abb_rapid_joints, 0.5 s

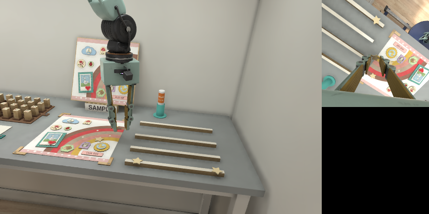R joints 46 37 112 -3 30 111, 516 -521 78, -1 -3 -100, -44 90 -2, 34. Torso joints 121. Camera -198 -687 464, 92 3 -39, 6 -99 8
MoveAbsJ [46.2,37.3,112.2,-3.2,29.7,110.6], vmax, fine, tool0;
g_MoveTo 33.8;
Set_torso [120.6];

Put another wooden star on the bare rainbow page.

MoveAbsJ [38.0,36.7,115.4,0.0,27.7,101.0], vmax, fine, tool0;
g_MoveTo 28.2;
